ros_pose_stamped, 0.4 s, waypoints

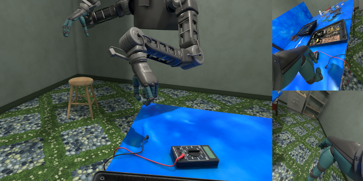R 490 -116 323, 0 0 -100, 100 0 0, 96, tips 15 -12 123, 21 106 124, 4 106 125, -13 107 122. L 514 476 133, 0 -2 -100, -11 -99 2, 8, tips 18 -30 107, 18 -64 108, 6 -43 75, -10 -41 66. Base. Camera 870 864 380, -60 -71 -36, -77 63 4
right_pose: {position: {x: 0.4904, y: -0.1155, z: 0.3232}, orientation: {x: -0.707, y: -0.707, z: 0.000, w: 0.000}}
right_gripper: {position: 0.0960}
right_thumb: {thumb_x: 0.0149, thumb_y: -0.0120, thumb_z: 0.1231}
right_index: {index_x: 0.0211, index_y: 0.1056, index_z: 0.1242}
right_middle: {middle_x: 0.0039, middle_y: 0.1063, middle_z: 0.1253}
right_ring: {ring_x: -0.0125, ring_y: 0.1067, ring_z: 0.1216}
left_pose: {position: {x: 0.5136, y: 0.4759, z: 0.1328}, orientation: {x: 0.998, y: -0.057, z: 0.002, w: 0.010}}
left_gripper: {position: 0.0084}
left_thumb: {thumb_x: 0.0177, thumb_y: -0.0301, thumb_z: 0.1067}
left_index: {index_x: 0.0179, index_y: -0.0636, index_z: 0.1076}
left_middle: {middle_x: 0.0061, middle_y: -0.0434, middle_z: 0.0745}
left_ring: {ring_x: -0.0100, ring_y: -0.0406, ring_z: 0.0661}
base: {forward: 0.0000, left: 0.0000, turn_left: 0.000}

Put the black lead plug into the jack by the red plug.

right_pose: {position: {x: 0.4904, y: -0.1158, z: 0.3233}, orientation: {x: -0.707, y: -0.707, z: 0.000, w: 0.000}}
left_pose: {position: {x: 0.5073, y: 0.5052, z: 0.0415}, orientation: {x: 0.989, y: 0.148, z: -0.001, w: 0.015}}
left_gripper: {position: 0.0085}
left_thumb: {thumb_x: 0.0180, thumb_y: -0.0302, thumb_z: 0.1067}
left_middle: {middle_x: 0.0061, middle_y: -0.0435, middle_z: 0.0752}
left_ring: {ring_x: -0.0100, ring_y: -0.0406, ring_z: 0.0662}
base: {forward: -0.0002, left: 0.0001, turn_left: 0.000}
